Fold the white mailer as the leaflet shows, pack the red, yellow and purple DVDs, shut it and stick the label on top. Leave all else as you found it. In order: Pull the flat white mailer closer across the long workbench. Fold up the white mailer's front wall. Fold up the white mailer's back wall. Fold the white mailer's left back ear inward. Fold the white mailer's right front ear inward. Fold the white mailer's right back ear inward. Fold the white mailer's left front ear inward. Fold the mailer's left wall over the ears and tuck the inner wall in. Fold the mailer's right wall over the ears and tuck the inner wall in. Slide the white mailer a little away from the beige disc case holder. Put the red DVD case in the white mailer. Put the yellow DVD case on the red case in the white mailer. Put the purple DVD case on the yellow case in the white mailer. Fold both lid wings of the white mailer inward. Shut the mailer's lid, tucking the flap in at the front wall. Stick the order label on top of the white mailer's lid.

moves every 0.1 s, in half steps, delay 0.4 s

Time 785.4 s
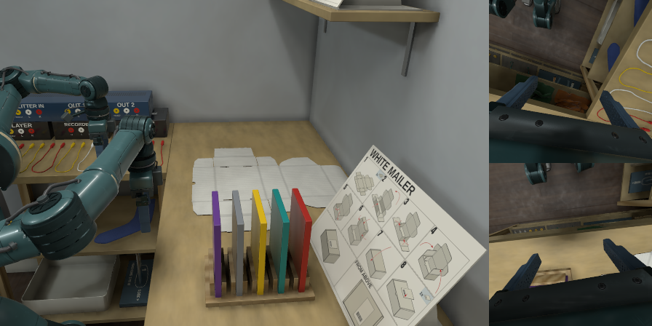C526 R440636451499600499479501598110e427590378 L391636532499600500479500598110e321586558

hold
R500496500 L500496500
R500486500e500486500 L500486500e500486500
R500470500e500470500 L500470500e500470500
R500458500e500458500 L500458500e500458500
R500448500e498454501 L500448500e499452498
R500448500e498452501 L500448500e500452497
R498454501e498456501 L500454500e500456500
R500460500e500458500 L500460500e500458500
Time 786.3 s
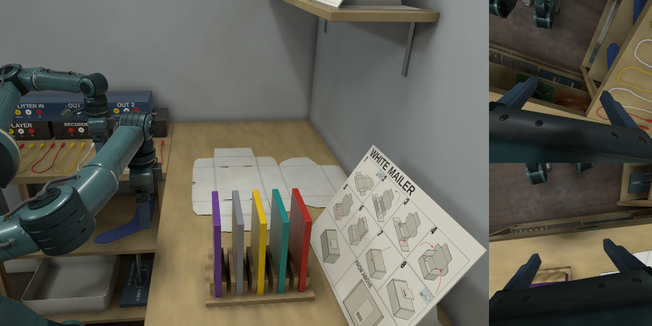C526 R440634451499600499479501598110e427587378 L391634532499600500479500598110e321583558

R500460500e500460500 L500460500e500458500
R500458500e500460500 L500458500e500460500
R500458500e500460500 L500458500e500460500
R500462500e500460500 L500462500e501460502
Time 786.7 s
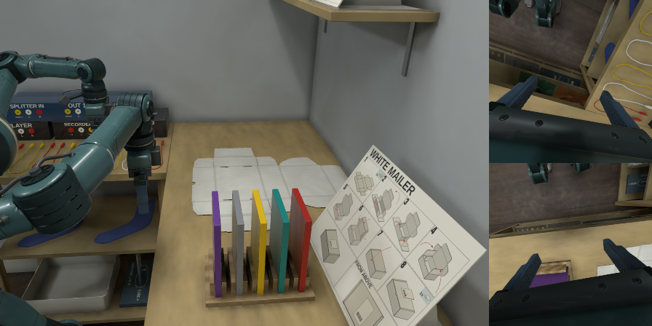C526 R440623451500600499479500598110e427577378 L391622532500600500479500598110e321573558

R500460500e500458500 L500460500e500458500
R500460500e500458500 L500460500e500460500
R500460500e500460500 L500462500e500460500
R500468500e502464499 L500468500e500464503
